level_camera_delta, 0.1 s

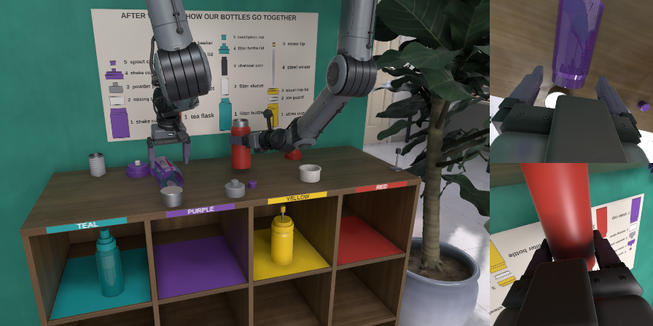R -15 332 1279, -67 14 73, -74 -1 -67, 70. L -237 352 1078, -11 97 24, 91 0 40, 94. Base. Camera 1354, 0 32 95, 100 0 0

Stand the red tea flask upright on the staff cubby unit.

R500500500500500500490 L495509512500499500500 B500500500
